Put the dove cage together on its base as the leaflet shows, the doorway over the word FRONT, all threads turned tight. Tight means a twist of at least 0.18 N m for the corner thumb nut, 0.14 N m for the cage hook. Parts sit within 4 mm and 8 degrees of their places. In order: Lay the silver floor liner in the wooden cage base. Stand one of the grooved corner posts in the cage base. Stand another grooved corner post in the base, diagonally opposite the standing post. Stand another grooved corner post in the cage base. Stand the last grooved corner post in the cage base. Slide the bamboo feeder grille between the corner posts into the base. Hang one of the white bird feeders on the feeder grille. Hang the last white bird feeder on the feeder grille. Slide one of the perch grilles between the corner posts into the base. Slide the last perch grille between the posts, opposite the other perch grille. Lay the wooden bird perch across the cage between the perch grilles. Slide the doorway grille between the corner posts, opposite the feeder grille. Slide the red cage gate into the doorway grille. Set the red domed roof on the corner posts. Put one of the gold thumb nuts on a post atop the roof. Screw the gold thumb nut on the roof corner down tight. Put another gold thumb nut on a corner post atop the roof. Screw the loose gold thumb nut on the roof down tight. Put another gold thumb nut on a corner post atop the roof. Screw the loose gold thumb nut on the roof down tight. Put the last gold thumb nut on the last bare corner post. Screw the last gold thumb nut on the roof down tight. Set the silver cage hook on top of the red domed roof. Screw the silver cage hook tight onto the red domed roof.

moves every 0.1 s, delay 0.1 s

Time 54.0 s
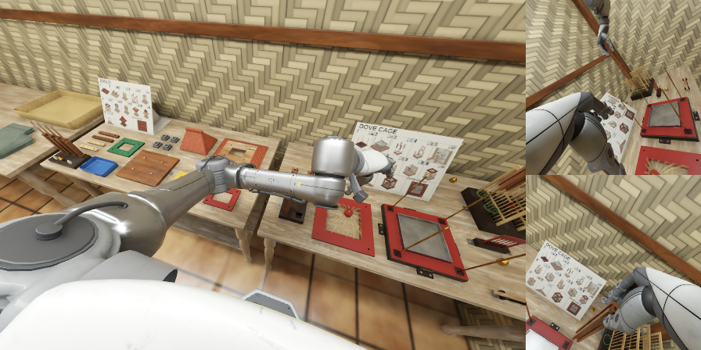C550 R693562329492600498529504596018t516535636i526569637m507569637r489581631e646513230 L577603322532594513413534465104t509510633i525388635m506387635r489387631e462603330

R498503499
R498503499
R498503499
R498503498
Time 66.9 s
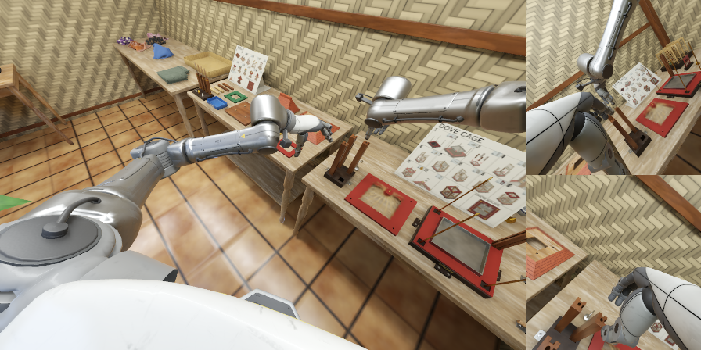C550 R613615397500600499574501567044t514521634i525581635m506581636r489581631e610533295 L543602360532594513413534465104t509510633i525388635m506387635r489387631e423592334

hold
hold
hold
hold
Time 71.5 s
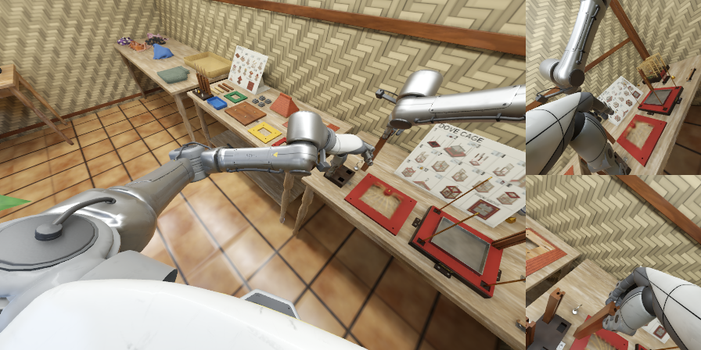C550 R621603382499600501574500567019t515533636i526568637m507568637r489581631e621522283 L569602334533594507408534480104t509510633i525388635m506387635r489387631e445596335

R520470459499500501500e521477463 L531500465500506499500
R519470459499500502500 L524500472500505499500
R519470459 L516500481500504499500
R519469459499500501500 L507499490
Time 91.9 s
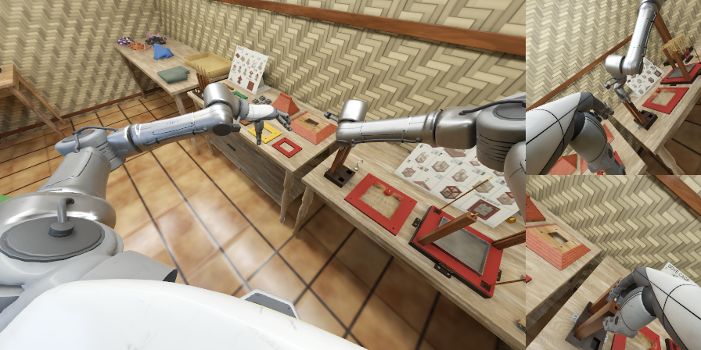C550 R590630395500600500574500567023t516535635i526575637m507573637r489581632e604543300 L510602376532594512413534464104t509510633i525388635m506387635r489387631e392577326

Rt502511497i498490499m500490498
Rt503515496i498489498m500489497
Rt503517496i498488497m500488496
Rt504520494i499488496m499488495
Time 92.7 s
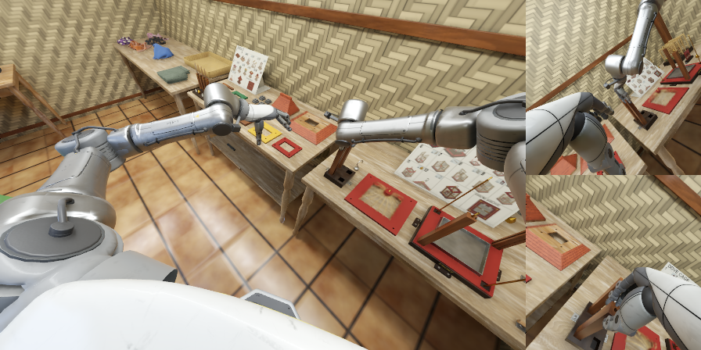C550 R590630395500600500574500567019t516533636i526568636m506568637r489581632e604543300 L510602376532594512413534464104t509510633i525388635m506387635r489387631e392577326

R501475499 L517499486
R500462499 L526499479501502500500
R501453498 L533500473501504500500
R503449496500499500500e502471494 L537500469500504500500
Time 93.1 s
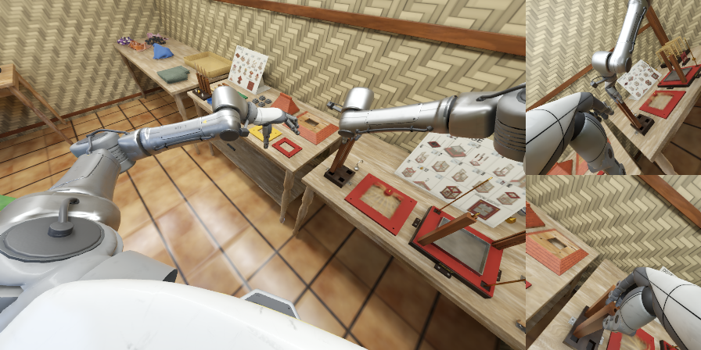C550 R590618395500600500574500567019t515533636i526568636m506568637r489581632e605536299 L518602370532594512412534467104t509510633i525388635m506387635r489387631e397580327

R504449494e503470492 L539499468500504500500
R507453490500497500500e509474488 L539499468500504500500
R512458485499495500500e515476483 L539500468500504500500
R518464478499493501500e522478477 L540499468500504500500
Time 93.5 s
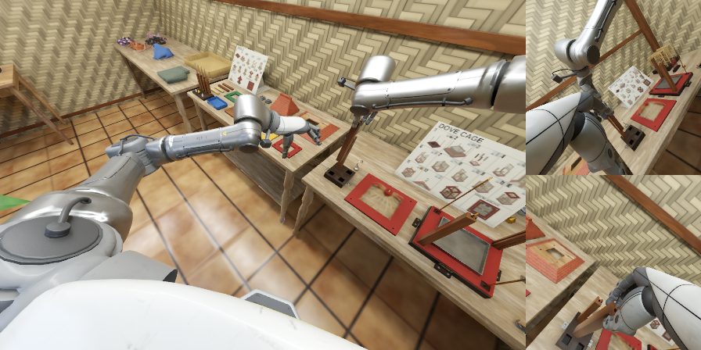C550 R592597392500600501571499570019t515533636i526568636m506568637r489581632e608523294 L535602357533594510410534472104t509510633i525388635m506387635r489387631e410587332

R522469473499490501500 L540499468500504500500
R527476467499488501500 L539500468500504500500
R530480462499487501500 L539499468501505499500
R532483459499486501500e534490456 L538500468500505499500
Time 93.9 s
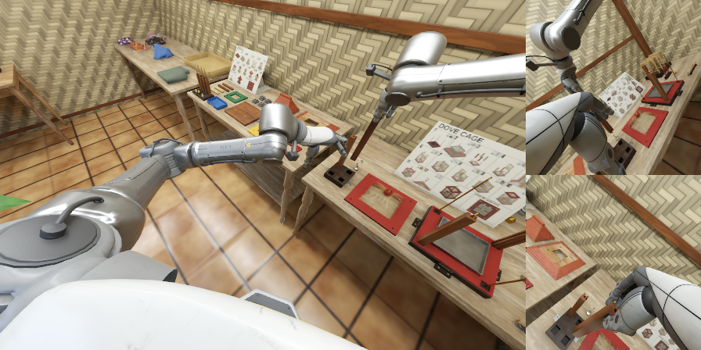C550 R602585380499600500560500580019t515533636i526568636m506568637r489581632e621514281 L552602343533594508409534478104t509510633i525388635m506387635r489387631e427593335

R533484458499485501500e531491453 L538500469500504500500
R533484459498485501500 L538500469500504500500
R533484459498485501500 L537499469500504500500
R532483459499485501500 L534499472500503499500
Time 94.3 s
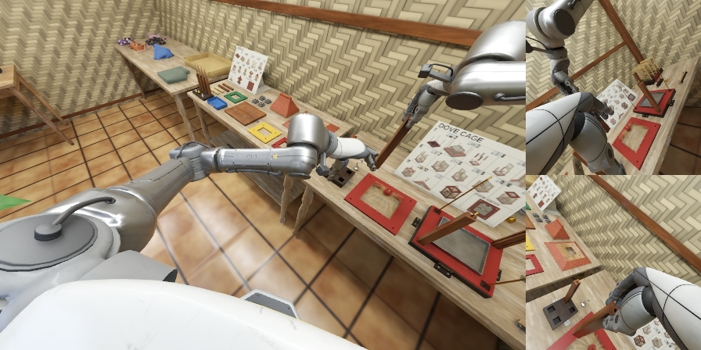C550 R616578363499600499541502591019t515533636i526568636m506568637r489581632e635509259 L569603330533594505407534484104t509510633i525388635m506387635r489387631e445596336

R531483459499486501500 L530499474500503499500
R531483459499486501500 L523499479501503499500
R531483460499485501500e510499457 L515499485
R531483460498485501500e507499460 L507499493500501499500
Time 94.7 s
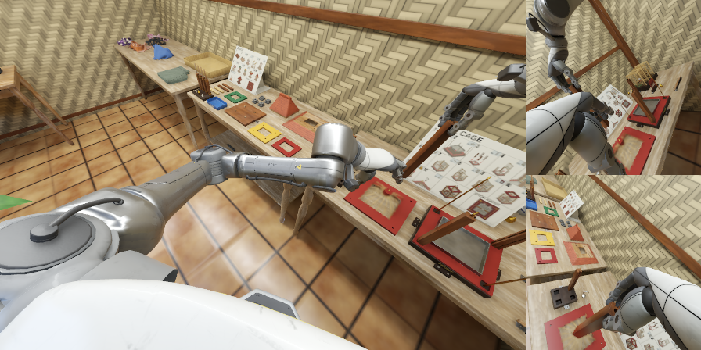C550 R630571346498600498520502598019t515533636i526568636m506568637r489581632e643509237 L581603320534594504407534488104t509510633i525388635m506387635r489387631e460597334

R531483460498485500500e506503463
R531483460499485500500e504504466
R532483460499486501500 L498499499500500500500
R533483459498486501500
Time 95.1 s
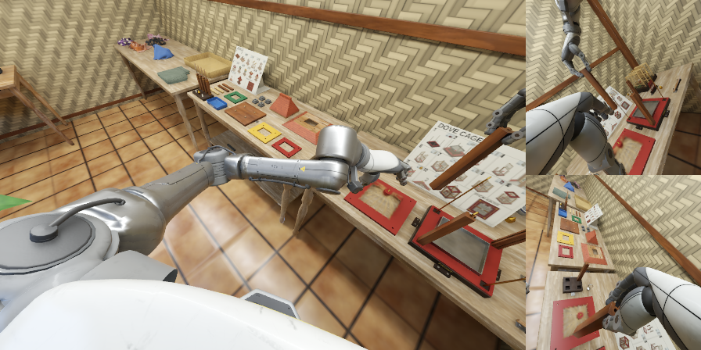C550 R645565329498600497497503600019t515533636i526568636m506568637r489581632e646510218 L583603320534594504407534488104t509510633i525388635m506387635r489387631e462598334

R533483459498485501500
R532483460498485501500
R531483459498485501500
R531483459499485500500
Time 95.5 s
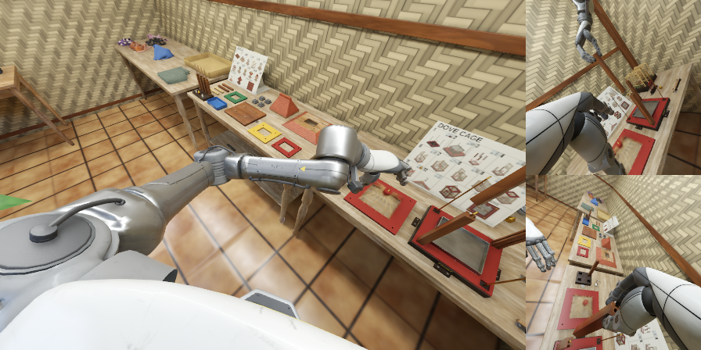C550 R659558311498600495475505597019t515533636i526568636m506568637r489581632e647513206 L583603320534594504407534488104t509510633i525388635m506387635r489387631e462598334

R532483459499485500500
R532483459498486501500
R532483459498486501500
R532483460498485500500
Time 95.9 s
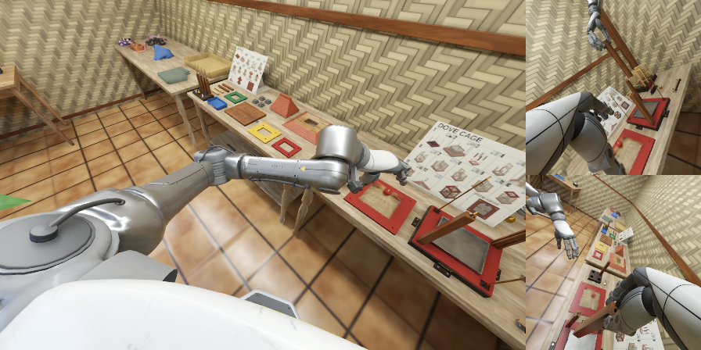C550 R675550292499600494452505588019t515533636i526568636m506568637r489581632e646514201 L583603320534594504407534488104t509510633i525388635m506387635r489387631e462598334

R531484461498485500500
R528489463498487501500e501494517
R524496467498488501500
R516512478498492500500
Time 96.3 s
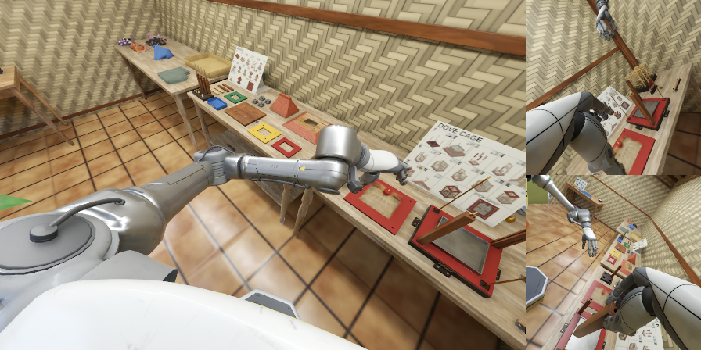C550 R687546278499600493437504578019t515533636i526568636m506568637r489581632e646513203 L583603320534594504407534488104t509510633i525388635m506387635r489387631e462598334

R507528489498496499500
R502529495
R499522497
R498511498
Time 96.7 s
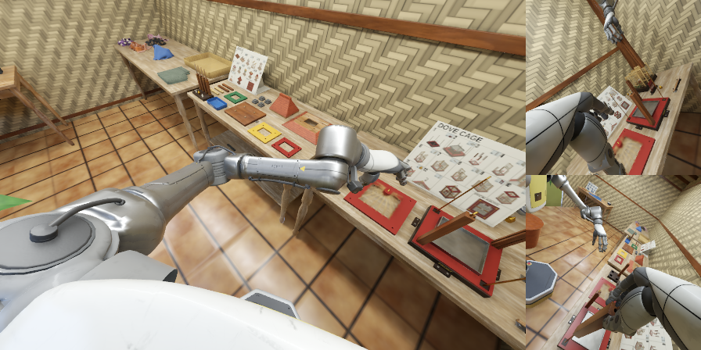C550 R690556273500600492433506574019t515533636i526568636m506568637r489581632e647515203 L583603320534594504407534488104t509510633i525388635m506387635r489387631e462598334

hold
hold
hold
hold
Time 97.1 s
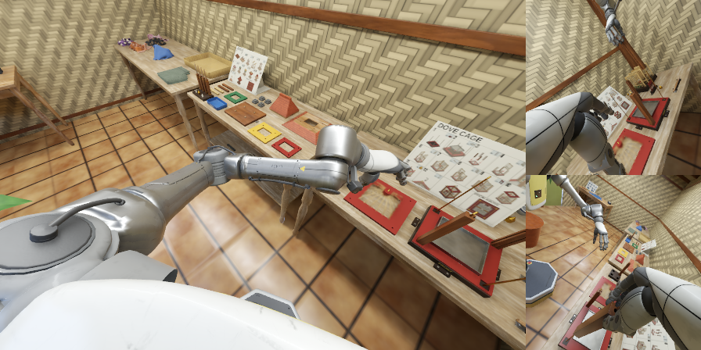C550 R690558273500600491433506574019t515533636i526568636m506568637r489581632e647516203 L583603320534594504407534488104t509510633i525388635m506387635r489387631e462598334

hold
R498499499
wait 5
R496498500 L497499500
hold
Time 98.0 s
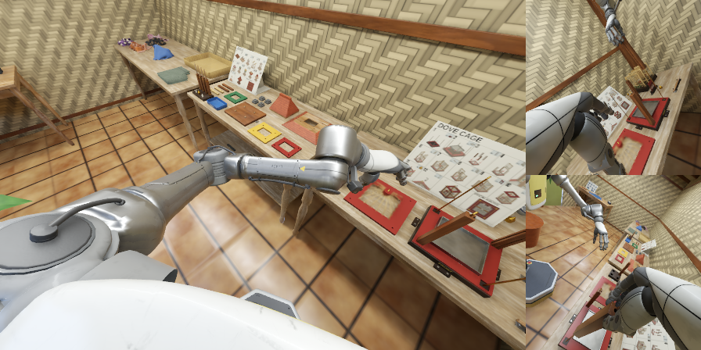C550 R690558273500600491433506574019t515533636i526568636m506568637r489581632e647516202 L583603320534594504407534488104t509510633i525388635m506387635r489387631e462598334

L497499500
hold
hold
hold
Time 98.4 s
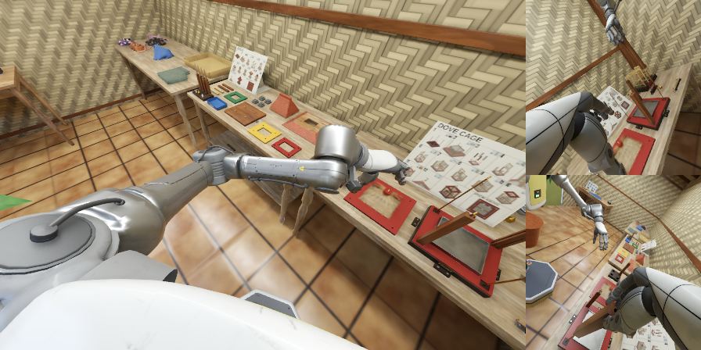C550 R690558273500600492433506574019t515533636i526568636m506568637r489581632e647516202 L582603320534594504407534488104t509510633i525388635m506387635r489387631e461598334

R499500498
R500502498
R500502498
R499502498
hold
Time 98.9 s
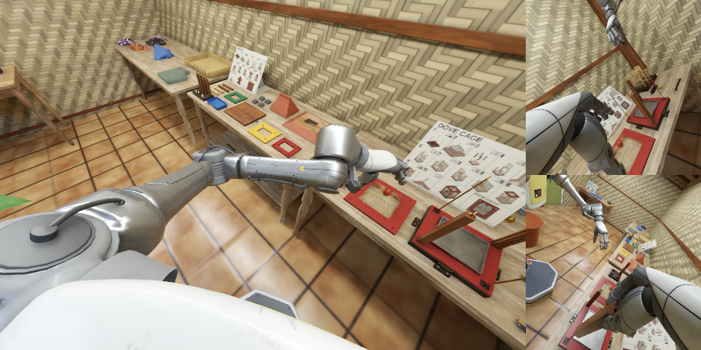C550 R691559273500600491433506574019t515533636i526568636m506568637r489581632e647516202 L582603320534594504407534488104t509510633i525388635m506387635r489387631e461598334

hold
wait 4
R498499499
hold
hold
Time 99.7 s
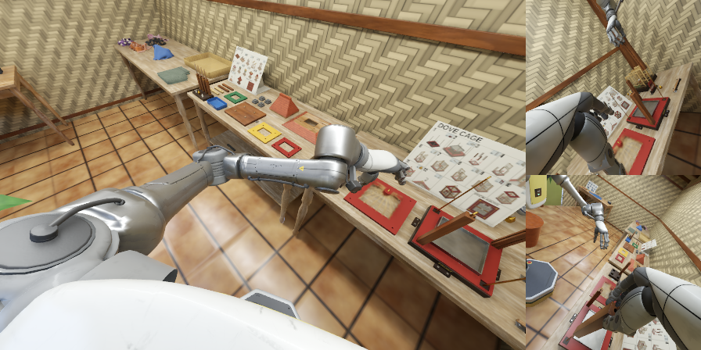C550 R691560273500600491433506574019t515533636i526568636m506568637r489581632e647516202 L582603320534594504407534488104t509510633i525388635m506387635r489387631e461598334

hold
R498499499
R498501499
R498503499
R498504499
R498504499
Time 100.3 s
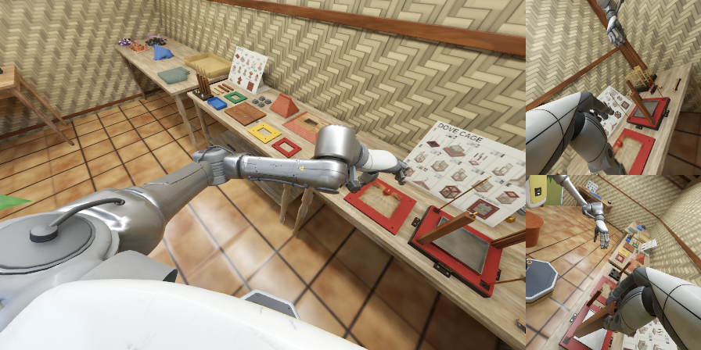C550 R691561273500600491433506574019t515533636i526568636m506568637r489581632e647516202 L582603320534594504407534488104t509510633i525388635m506387635r489387631e461598334

R497504499
R497504499
R498504499
R498503499
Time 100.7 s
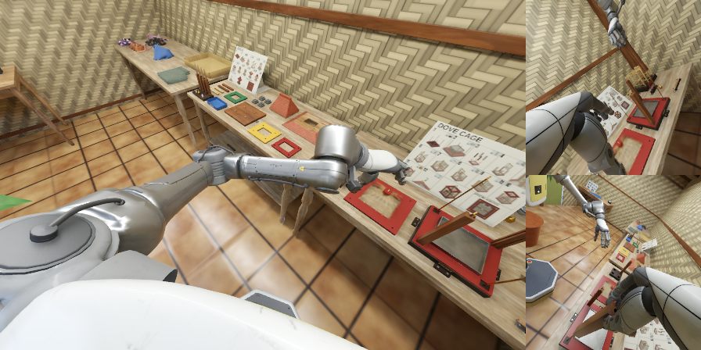C550 R690564273500600491433506574019t515533636i526568636m506568637r489581632e647517201 L582603320534594504407534488104t509510633i525388635m506387635r489387631e461598334

R498503499
R498504499
R498504499
R498503499
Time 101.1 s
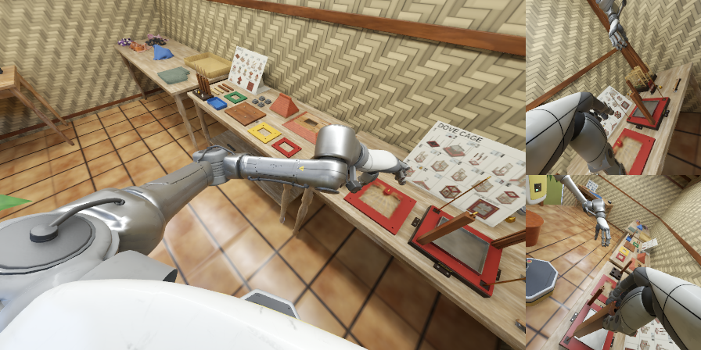C550 R690566273500600491433506574019t515533636i526568636m506568637r489581632e647517201 L582603320534594504407534488104t509510633i525388635m506387635r489387631e461598334

hold
hold
hold
R497503496502500499500
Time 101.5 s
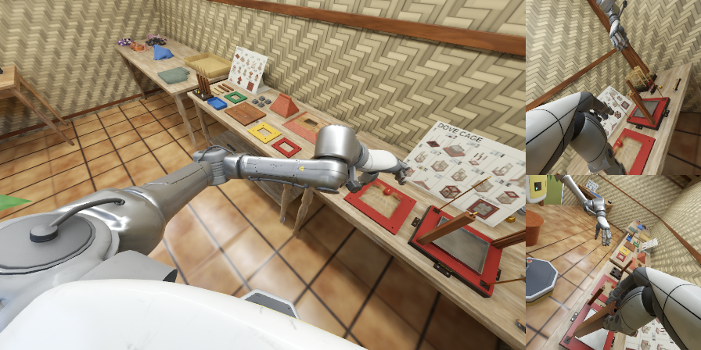C550 R690567273500600491433506574019t515533636i526568636m506568637r489581632e647517201 L582603320534594504407534488104t509510633i525388635m506387635r489387631e461598334

R495507493503499499500
R495509491504499498500
R495510491504499498500
R496514494503499499500
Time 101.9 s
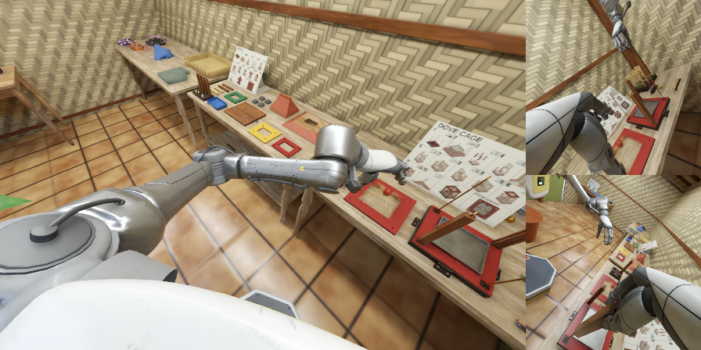C550 R690571270502600496432504573019t515533636i526568636m506568637r489581632e647518196 L582603320534594504407534488104t509510633i525388635m506387635r489387631e461598334

R497519497
R498529499
R498537499
R498541499
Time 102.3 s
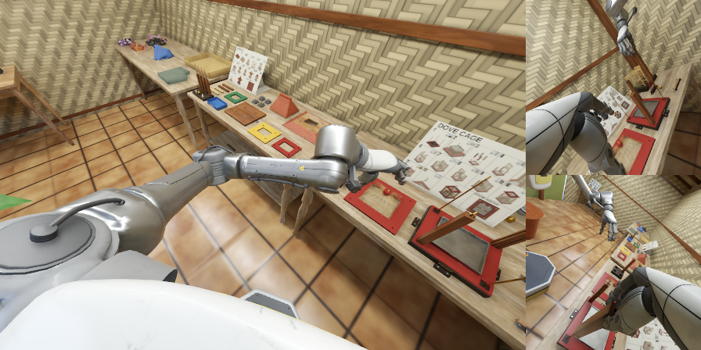C550 R689582269503600498432503573019t515533636i526568636m506568637r489581632e647519194 L582603320534594504407534488104t509510633i525388635m506387635r489387631e461598334

R498542499
R498542499
R498542498e505505517
R498541499e505506520
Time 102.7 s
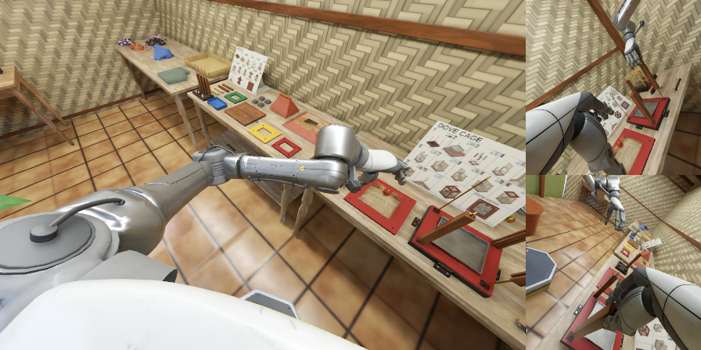C550 R689602269502600497432503573019t515533636i526568636m506568637r489581632e648522198 L582603320534594504407534488104t509510633i525388635m506387635r489387631e461598334

R498539499e505508520
R498532499
R499524499
R498516498
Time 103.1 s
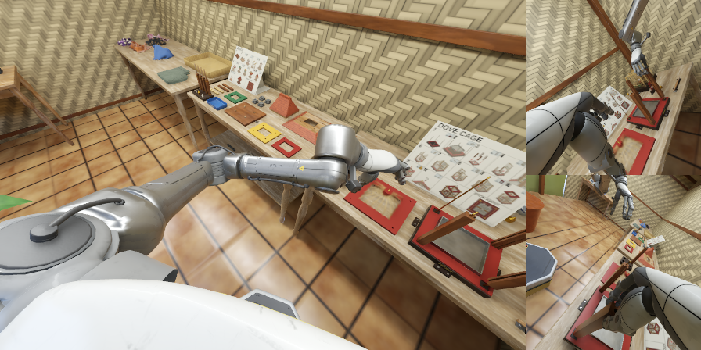C550 R689618269502600498432503573019t515533636i526568636m506568637r489581632e650525204 L582603320534594504407534488104t509510633i525388635m506387635r489387631e461598334

R498511499
R498508499
R498506500500501499500
R498504499501507499500
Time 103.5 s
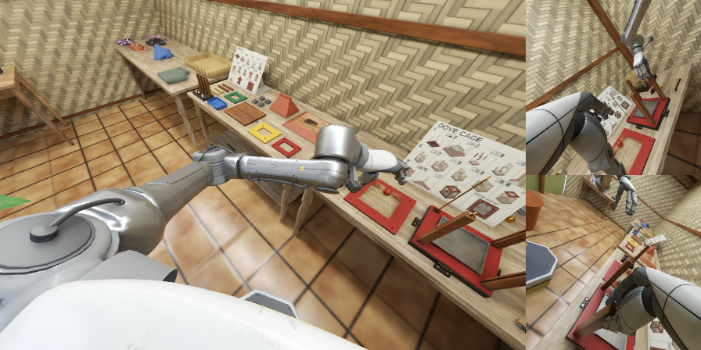C550 R689624269503600498432503573019t515533636i526568636m506567637r489581632e651527207 L582603320534594504407534488104t509510633i525388635m506387635r489387631e461598334

R499503499501512500500
R499502499500513500500
R499501499500511500500
R499501499500500500500
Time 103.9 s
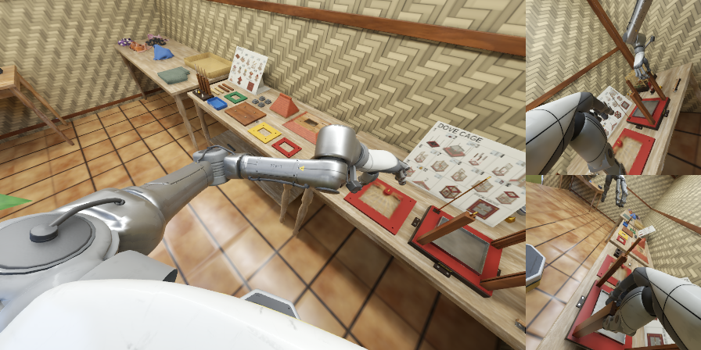C550 R689624270503600498444503583019t515532636i526567636m507568636r489581632e651526204 L582603320534594504407534488104t509510633i525388635m506387635r489387631e462598334

R499501499500488500500
R499501499499483500500
R498500499499481500500
R499501499499481500500
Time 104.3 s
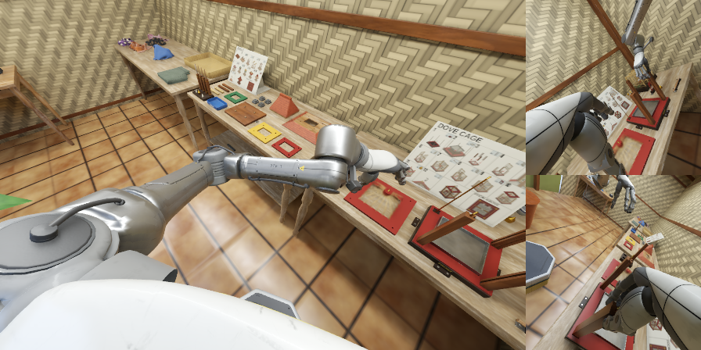C550 R689624269503600498431503572019t515533636i526567636m506567636r489581632e651527207 L582603320534594504407534488104t509510633i525388635m506387635r489387631e462598334

R499501499499484501500
R498501499500495500500t502510497
R498501499500506500500t503514496
R498500499500512500500t503517495
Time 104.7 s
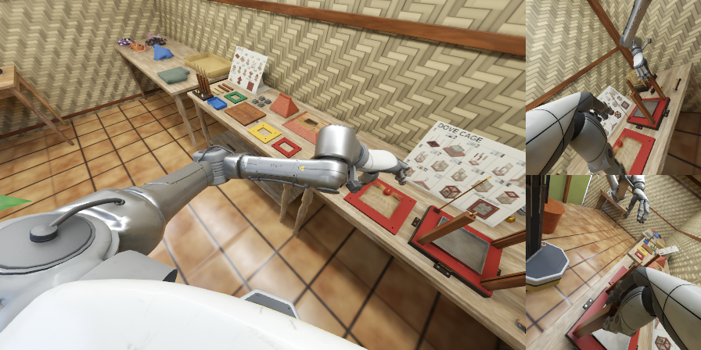C550 R689625269503600499422503562019t515531636i526567636m506565635r489581632e652529211 L582603320534594504407534488104t509510633i525388635m506387635r489387631e461598334

R499500498500513499500t504522494
R499501498500511499500t505527493
R499501499500508500500
R499500499500501500500
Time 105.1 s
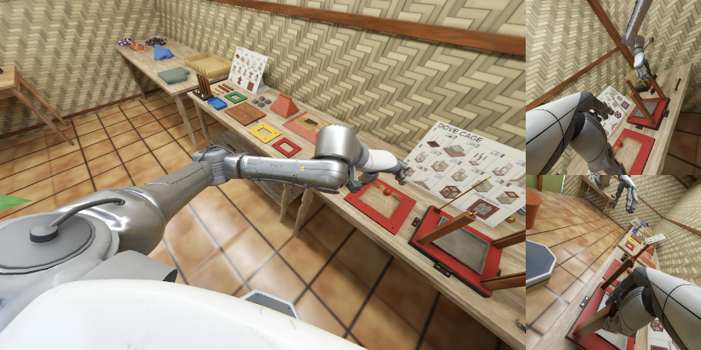C550 R689625269503600498434503575019t515532636i526567636m506566636r489581632e651528207 L582603320534594504407534488104t509510633i525388635m506387635r489387631e461598334

R498499499500496500500
hold
hold
hold
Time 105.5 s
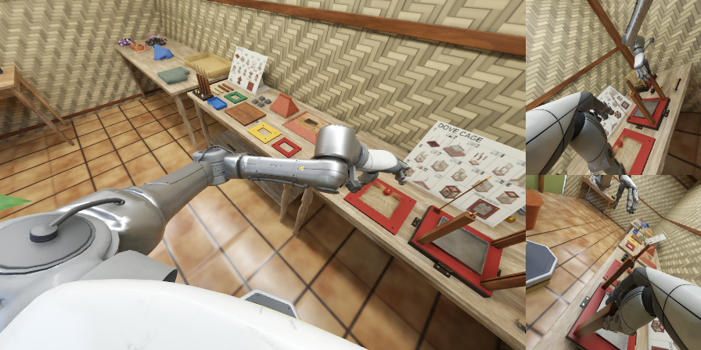C550 R689626269503600498432503573019t515533636i526568636m506567636r489581632e651528207 L582603320534594504407534488104t509510633i525388635m506387635r489387631e461598334

Rt501504499i499495499m500495498
Rt500499500i500499500m500499500
Ri500501500m500501500r500501500
hold
Rt500501500i500502500m500501500r500502500
Rt500500499m500501500r500502500
Rt499496499i500504499m500505499r500505500
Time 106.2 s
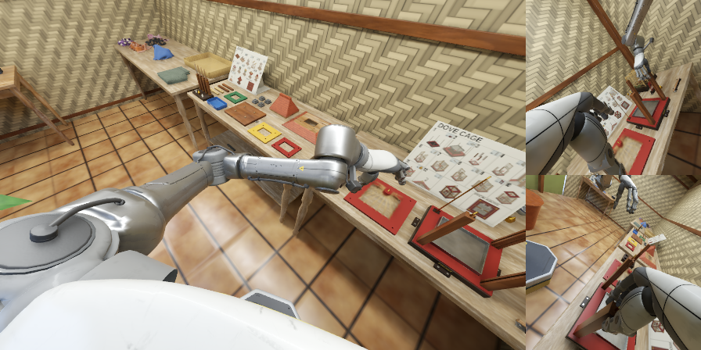C550 R689626269503600498432503573023t515530637i526570636m506569636r489583632e651528207 L582603320534594504407534488104t509510633i525388635m506387635r489387631e461598334

Rt499493498i499506499m500508499r500508500
Ri499508499m500509499r500510500
Rt499494499i499509500m500509500r500510500
Rm500506500r500507500
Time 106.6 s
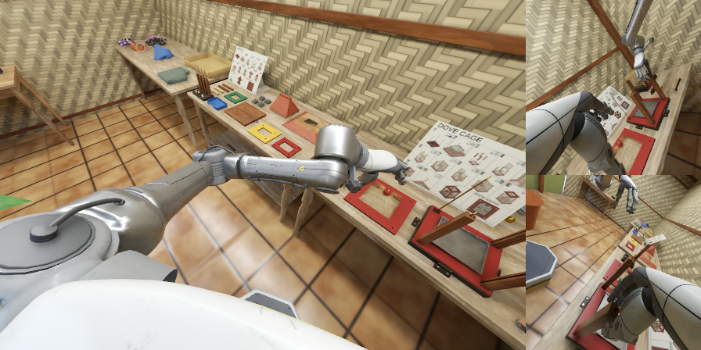C550 R689625269503600498432503573038t514524635i525577635m506578635r489593632e651528207 L582603320534594504407534488104t509510633i525388635m506387635r489387631e461598334

Ri500503500m500503500r500503500
R498497499i500499500m500499500r500500499
R498491499i500499500m500499500r500498500
R498483499r500498500
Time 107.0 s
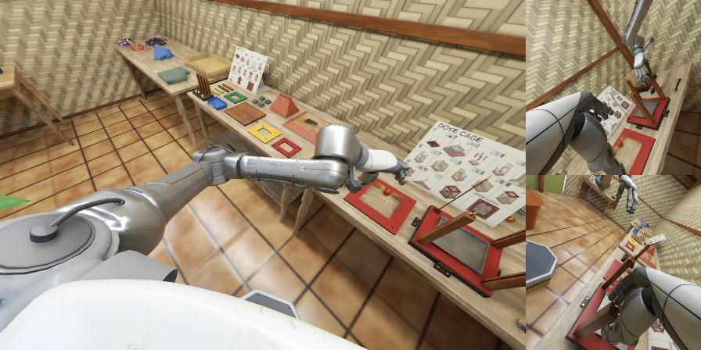C550 R689625269503600498432503573044t514521634i525581635m507581635r489597631e651528207 L582603320534594504407534488104t509510633i525388635m506387635r489387631e461598334

R498476499r500497500
R498472499r500497500
R499476499500499500500r500497500
R499482500r500497500
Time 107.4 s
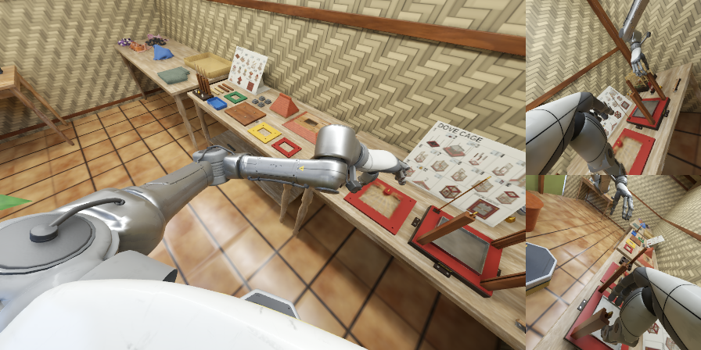C550 R689615269503600498432503573044t514521634i525581635m507581635r489593631e650525203 L582603320534594504407534488104t509510633i525388635m506387635r489387631e461598334

R498490500500500500500
Rr500497500
hold
Rr500497500
Rr500497500
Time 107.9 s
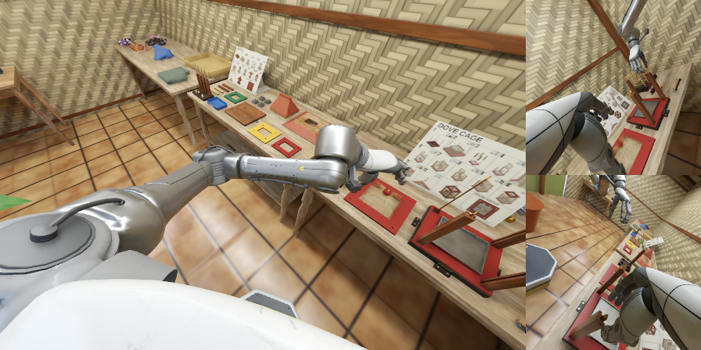C550 R689612269503600498431503573044t514521634i525581635m507581635r489589631e649524201 L582603320534594504407534488104t509510633i525388635m506387635r489387631e461598334

Rr500497500 B501497500
Rr500497500 B504491500
Rr500497500 B508484500
Rr500497500 B510478499
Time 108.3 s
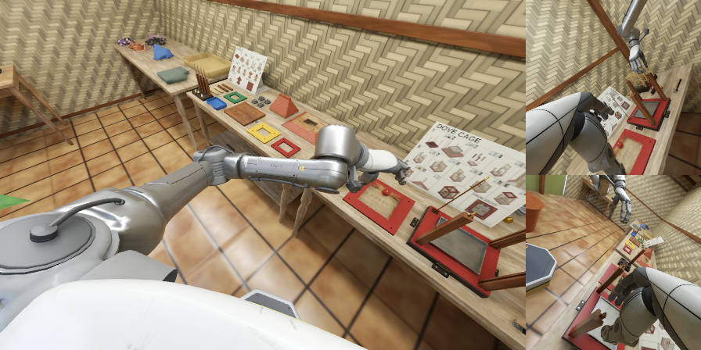C550 R690611269503600498431503573044t514521634i525581635m507581635r489586631e650524201 L583603320534594504407535488104t509510633i525388635m506387635r489387631e462598334

Rr500497500 B513471499
B516465499
Rr500498500 B518460499
B520456499
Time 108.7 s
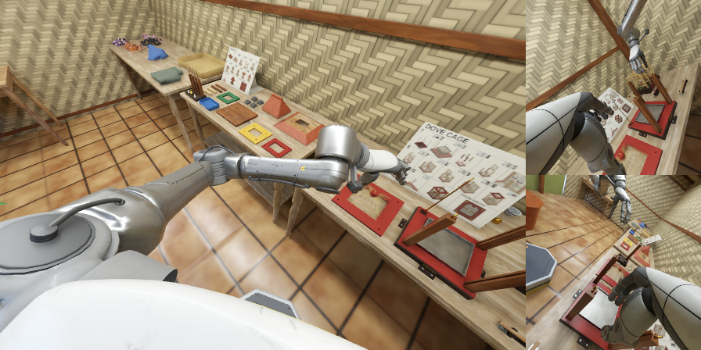C550 R689612269503600498431503573044t514521634i525581635m507581635r489582631e648525201 L583603320534594504407534489104t509510633i525388635m506387635r489387631e460598334

B522452499
B524448499
B526445499
B527442499
